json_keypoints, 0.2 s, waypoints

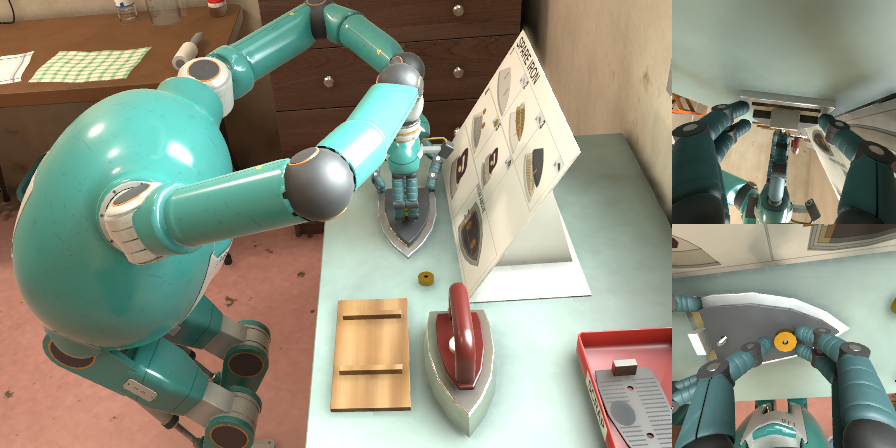R 491 -56 46, 1 0 -100, -2 -100 0, 25, tips 0 -22 145, 12 20 146, -12 20 147. L 490 50 25, -5 -79 -61, 100 -1 -7, 76, tips 0 47 145, 12 -46 147, -12 -46 147. Base. Camera 495 -1163 830, -10 80 -59, 99 5 -9
{"right": {"points": [489.7, -56.4, 166.2, 490.9, -33.8, 46.2, 490.1, -78.6, 46.1], "thumb": [0.0, -21.7, 145.4], "index": [11.5, 20.2, 146.2], "middle": [-11.5, 20.2, 146.8]}, "left": {"points": [496.2, 145.8, 97.5, 538.1, 50.0, 21.5, 442.5, 50.9, 28.1], "thumb": [0.0, 47.2, 145.1], "index": [11.5, -45.8, 146.9], "middle": [-11.5, -45.6, 146.8]}, "base": [0.0, 0.0, 0.000]}

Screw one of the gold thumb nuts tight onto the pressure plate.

{"right": {"points": [489.9, -56.6, 165.8, 480.1, -36.2, 45.8, 500.8, -76.1, 45.8], "thumb": [0.0, -20.9, 145.1], "index": [11.5, 20.4, 146.1], "middle": [-11.5, 19.8, 146.7]}, "left": {"points": [496.6, 145.8, 89.1, 536.2, 50.9, 11.3, 442.1, 51.6, 19.9], "thumb": [0.0, 47.1, 145.9], "index": [11.5, -44.1, 146.9]}}
